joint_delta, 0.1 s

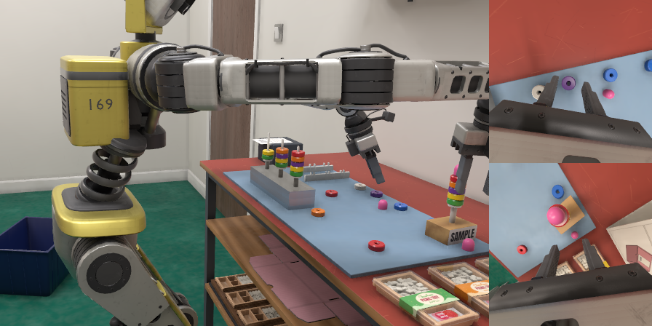R joints 96 47 -97 47 104 -87 -65, 565 -417 137, 6 16 -99, 90 -44 -2, 44. L joints 85 -9 -98 38 83 -58 22, 624 -89 64, 38 -21 -90, -49 -87 0, 44. Torso joints 365. Base. Camera -208 -993 386, 43 87 -25, 90 -43 4

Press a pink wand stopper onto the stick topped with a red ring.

R441494496480515562428500 L496499499497499504499500 T504 B500500500
